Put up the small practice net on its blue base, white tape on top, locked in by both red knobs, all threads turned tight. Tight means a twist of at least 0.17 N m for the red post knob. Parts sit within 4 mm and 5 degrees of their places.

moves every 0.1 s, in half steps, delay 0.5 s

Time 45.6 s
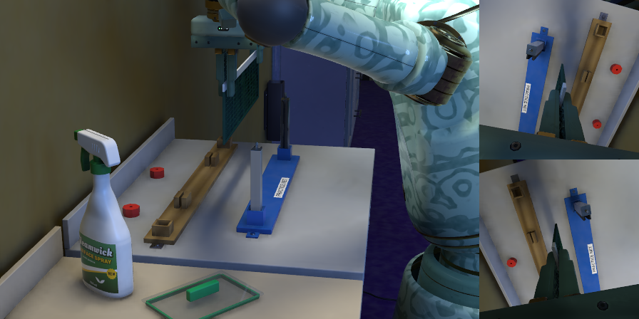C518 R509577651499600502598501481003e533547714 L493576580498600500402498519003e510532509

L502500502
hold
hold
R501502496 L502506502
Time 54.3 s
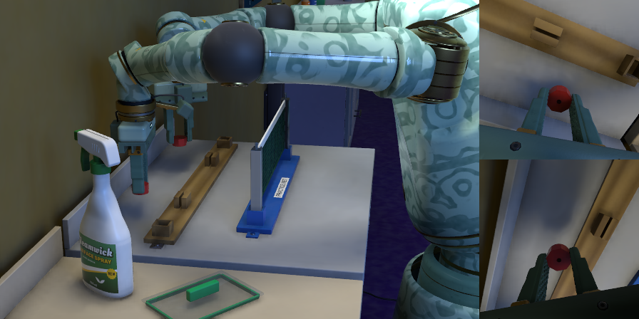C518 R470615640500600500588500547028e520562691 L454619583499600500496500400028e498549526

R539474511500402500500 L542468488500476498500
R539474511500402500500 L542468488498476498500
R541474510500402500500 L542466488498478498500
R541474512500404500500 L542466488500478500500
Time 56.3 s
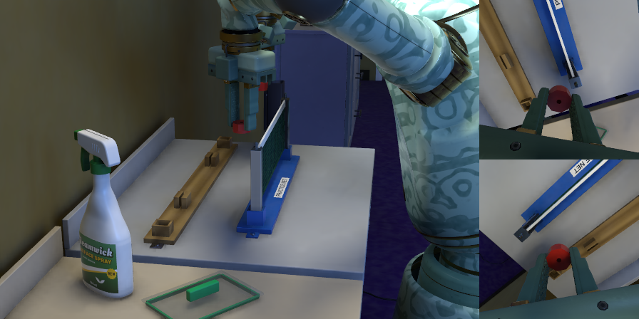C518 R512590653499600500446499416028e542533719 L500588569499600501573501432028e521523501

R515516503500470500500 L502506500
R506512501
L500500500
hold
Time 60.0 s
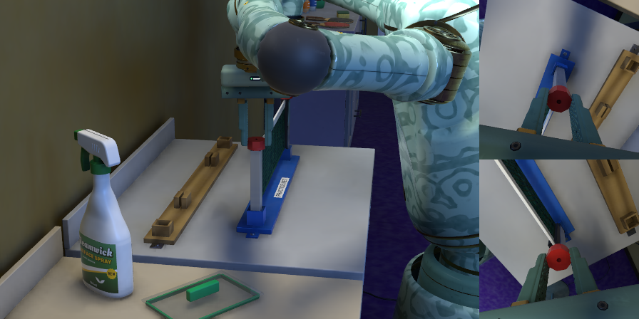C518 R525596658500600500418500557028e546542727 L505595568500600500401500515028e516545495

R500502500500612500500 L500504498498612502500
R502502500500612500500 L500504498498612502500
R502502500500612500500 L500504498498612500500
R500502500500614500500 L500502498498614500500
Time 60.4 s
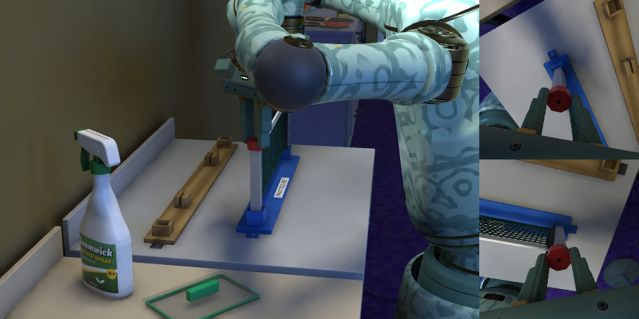C518 R525596657500600500487500599028e545546727 L505595568500600501443499582028e515551496

R500502500500614500500 L500502498498614500500
R500502500500612500500 L500502498498612500500
R502502500500612500500 L500502498496612503500e497508505
R502502500500612500500 L502502498496612503500e498496502
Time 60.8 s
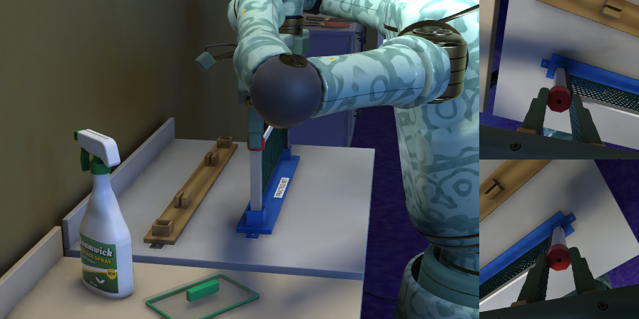C518 R525596657500600500564500577028e544551727 L505595568499600501522499597028e514556496

R500502500500612498500 L500502498496612501500
R500502500500608498500 L499502496496608501500
R500502500502594498500 L500502498498594500500
R502502502502574500500e489546486 L502502498498574502500
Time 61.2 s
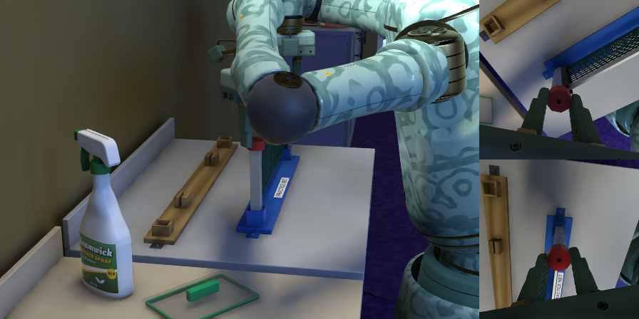C518 R525596657500600500600500505028e543556726 L505595568499600501587500549028e513562498

R504502501500542500500 L500502498498542500500
R502502500500516498500 L500502498
hold
hold
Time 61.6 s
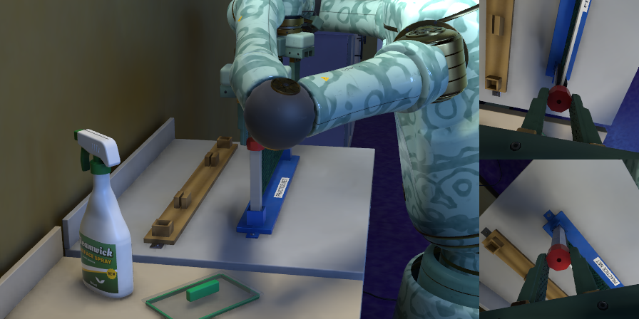C518 R524596657500600500573500432028e542561725 L505595568499600501596501472028e512564499

R502502500500500500512 L500502498498500500511
hold
R502502500
hold
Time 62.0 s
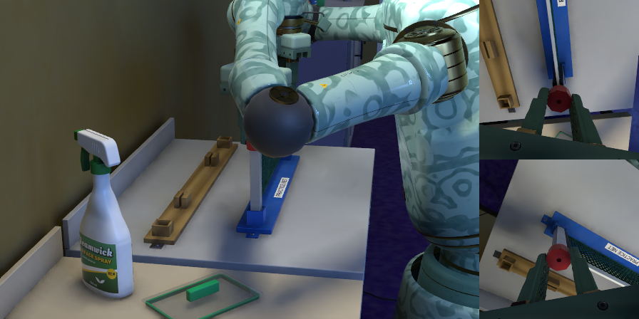C518 R524596658500600500553500415028e541568723 L505595568499600501586501448028e512567500

R502500500500494498500 L502498500498496500500
R502500500500472500500 L502500500500474500500
R500498500500446500500 L502500500500446500500
R500498500500418500500e503484504 L502498500500418500500
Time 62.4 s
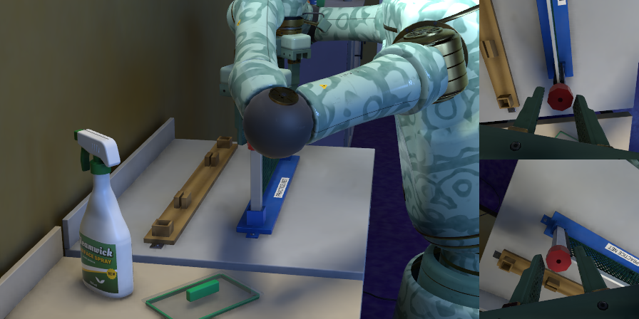C518 R524596657500600500553500415040e541568723 L505596568499600501586501448039e512567500

R502498502500398500500 L500498500500398500500
R502498502500392500500 L500500500500392502500
R500498500500390500500 L502500500500390502500
R500498498500390500500 L502498500502390500500
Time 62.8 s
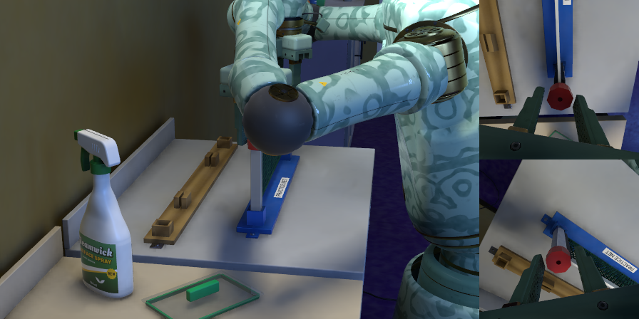C518 R525596657500600500565500424040e541567723 L505596568499600500592501461039e512566499

R500498500498390500500 L502498500502390500500
R502498500498390500500 L502498500500390500500
R502498500500390502500 L500498502500390500500
R500500500500390502500 L500498500500390500500
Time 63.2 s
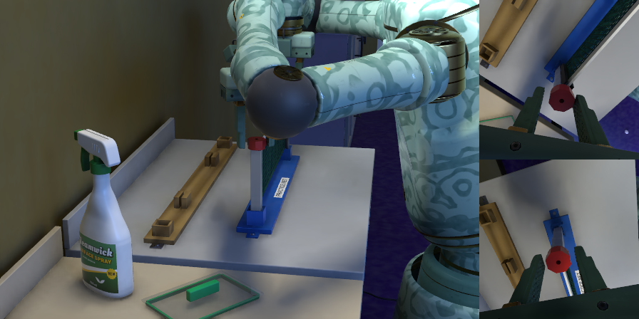C518 R525596658501600500599499488040e542562725 L505596568499600500594501534039e513560498

R500500500500390500500 L502500500500390500500
R500498500500390500500 L502500500500390500500
R502496500500390500500 L502498500500390500500
R502498500500390500500 L502498500500390500500
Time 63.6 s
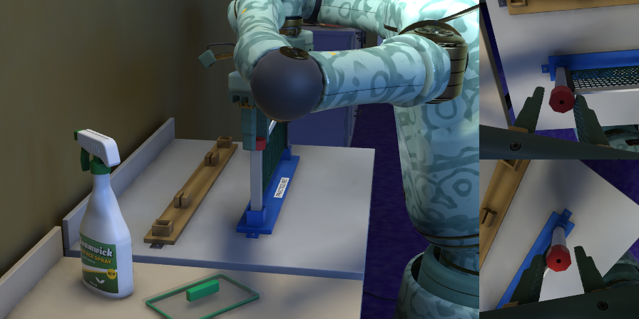C518 R525596657501600500576499565040e543556726 L505596568499600500539501592039e514554496

R500500500498390500500 L500498500500390500500
R500498500498388500500 L500498500500390500500
R500498500500390500500 L502498502500390500500
R502498500500390500500 L502500500500390500500
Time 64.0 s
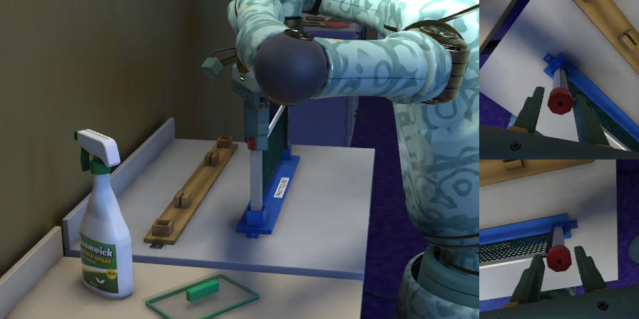C518 R524596657500600501504499600040e544551726 L505596568499600500458500591039e515548496

R502498500500390500500 L502500500500390500500
R500498500500390502500 L502498500502390500500
R502498500500390500500 L502498502502392500500
R502498500500388500500 L502500500500390500500e509466506
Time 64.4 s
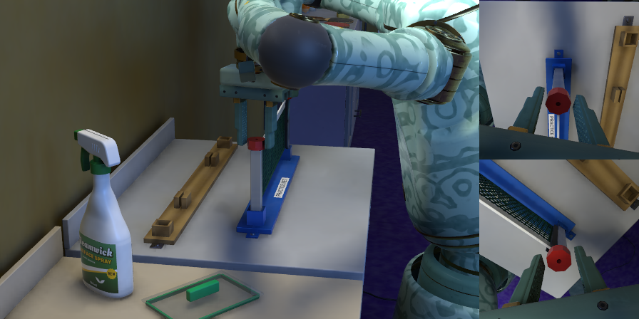C518 R525596657500600500429500570040e545547727 L505595568499600500405499531039e517543496

R500500500500390500500 L500500500500390498500
R500498500500390500500 L500498500500390498500
R500498500500390500500 L502498500500390500500
R502498500500388500500 L502498500500390500500e507482503
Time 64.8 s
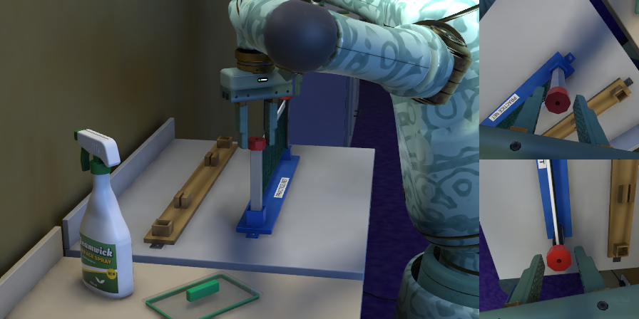C518 R525596657500600500400500506040e546543727 L505595568499600500408499460039e518538496

R502500500500390500500 L502498502500390500500e504490499
R500498500500390500500 L500500500500390500500e500496502
R500498500500392500500 L500500500500394500500
R502498500500408502500 L502498500500408500500e505488503
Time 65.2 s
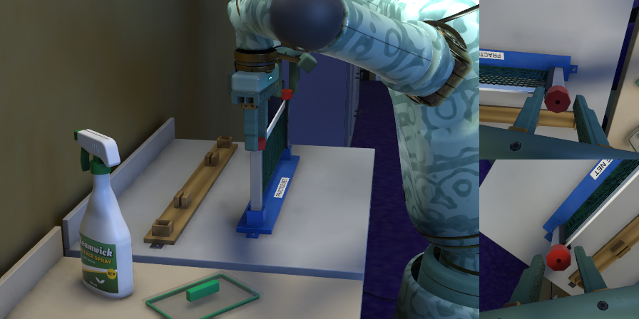C518 R524596657500600500435500424040e547540726 L505596567499600500477500403039e520532497

R502500500500430500500 L502498500500428500500
R500500500500460500500 L500500500500460500500
hold
L502498500
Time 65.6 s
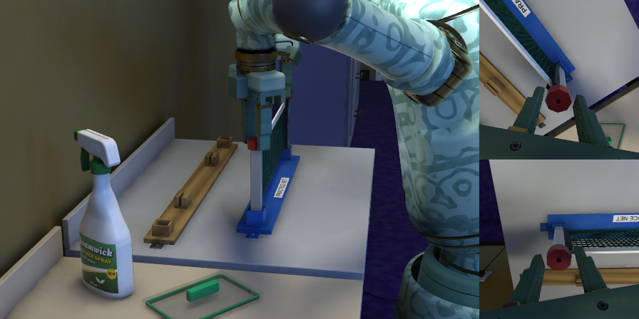C518 R524596658501600500512500401040e548537726 L505596567499600500555501417039e521529497

hold
R502498500500500500486 L502498500500500500487
hold
hold
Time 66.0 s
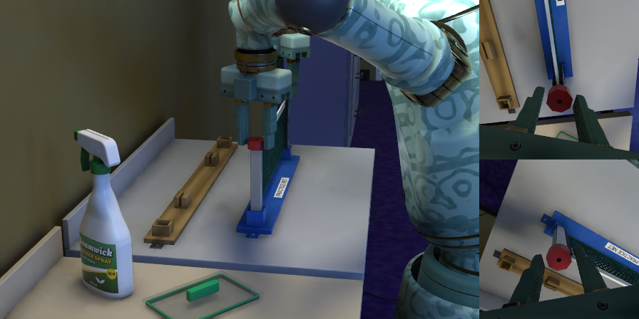C518 R524596657500600500553500415040e548536726 L505596567499600500586501448039e522526498

hold
R500500500500514500500 L500500500500514500500
R500500500500540500500 L500500500500540500500
R500500500500568500500 L502500500500568500500
R502500500500590500500 L502500500500590500500
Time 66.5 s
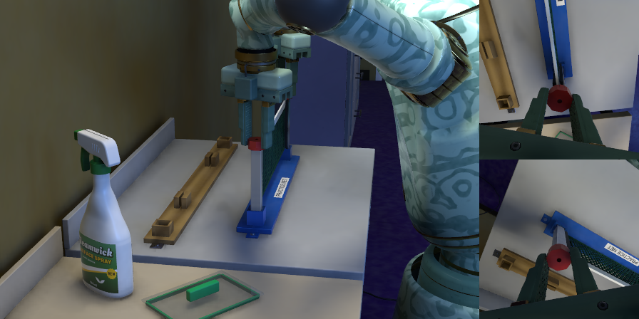C518 R525596657500600500553500415028e548535726 L505595567499600500586501448028e522526498

R502500500500602500500 L502500500500602500500
R502500500500606500500 L502500500500604500500
R502500500500606500500 L502500498500606500500
R502500500500606500500 L502500498500606500500
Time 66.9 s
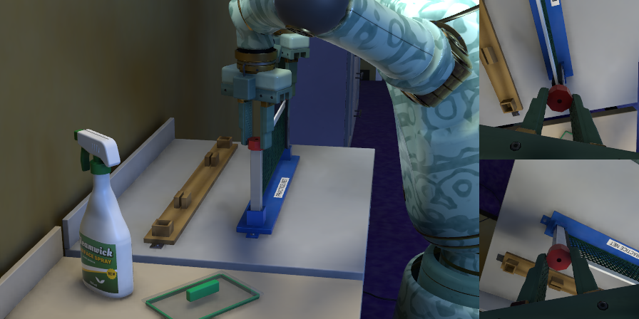C518 R525596657500600500541500409029e548536726 L505595567499600500578501437028e521527498

R502500500500606500500 L500500498500606500500
R502500500498606500500 L500500500498606500500
R502500500498606500500 L502500500498606500500
R502500500500606498500 L502500498498606500500
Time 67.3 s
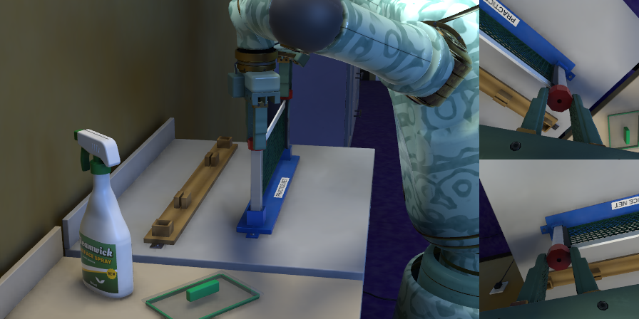C518 R525596658500600500471500404029e547538726 L505596568499600500517500401028e520533496

R500500498500606498500 L502500498498606500500
R502500500500606500500 L500500498498606500500
R502500500500606500500e498512502 L500500498500606500500
R502500500500606500500 L500500498500606500500
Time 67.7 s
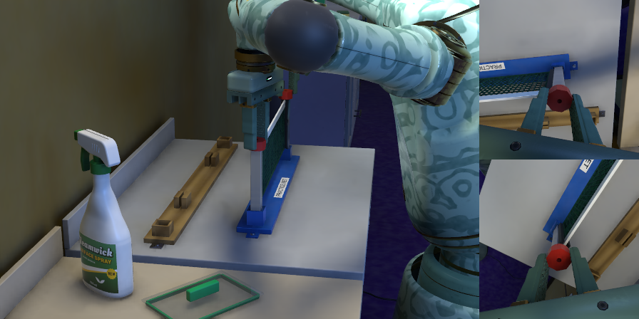C518 R525596658500600500411500454029e547542727 L505596568499600501441500419028e518539495

R502500500500606500500 L500500498498606502500
R502500500500606500500 L500500498498606502500
R500500500500606500500 L500500498498604500500
R500500500500606500500 L500500498498604500500
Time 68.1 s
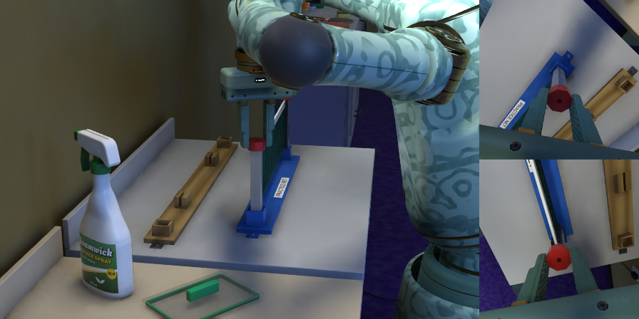C518 R525596658500600501405500531029e546545727 L505596568499600500401499485028e517544495

R502500498500608500500 L502500498498606500500
R502502498500606500500 L502500498498606500500
R502502500500606500500 L502500498498606500500
R502502500500606500500 L502500498498606500500
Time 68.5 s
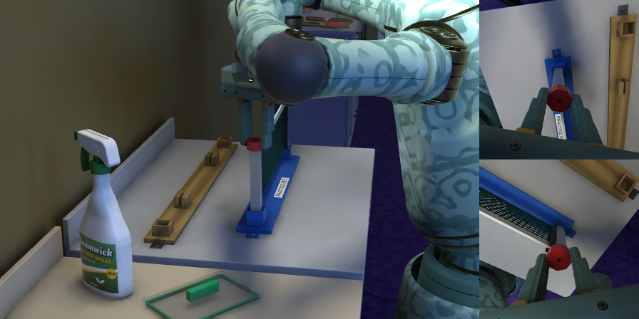C518 R525596658500600500455500589029e545548727 L505596568499600501420499560028e515549495

R502502500500606500500 L500500498498606500500
R502502500500606500500 L500500498498606500500
R500502500500606500500 L500500498498606500500
R500502500502606500500 L502500500498606500500e495518507
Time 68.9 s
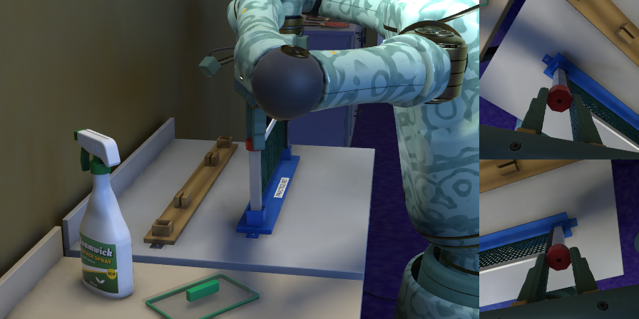C518 R525596657500600500533500595029e544553726 L505596568499600501487499599028e514554496

R502502500502606498500 L502500500498606500500e497508505
R502502500500606500500 L502500500498606500500e498504500
R502502500500596500500 L502500500498596500500e498500500
R502502500500580498500 L502500498498580500500
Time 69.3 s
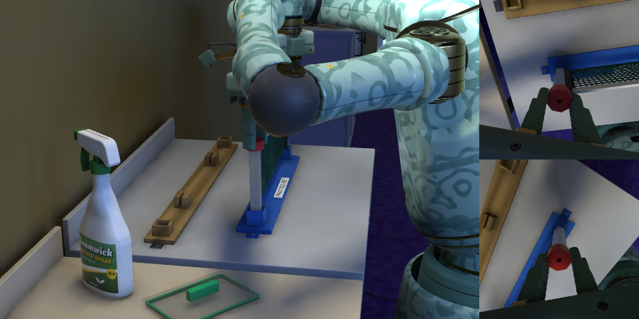C518 R525596657500600500590500543029e543558726 L505596568499600501561500579028e513560497

R502502500500554498500 L500500498498554500500
R502502500500524500500 L500500500500524500500
hold
hold
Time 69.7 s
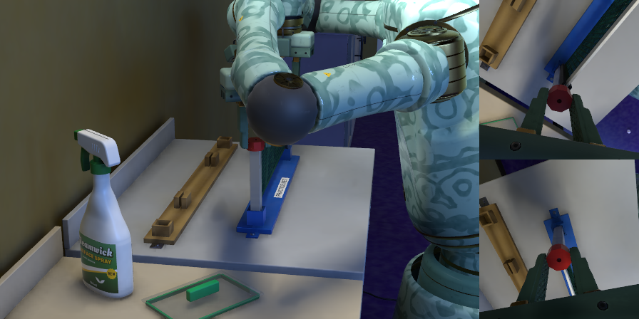C518 R524596657500600500594500466029e542563725 L505596568499600501599501512028e513563498

R502502500500498498511 L502500500498500500511
hold
hold
hold
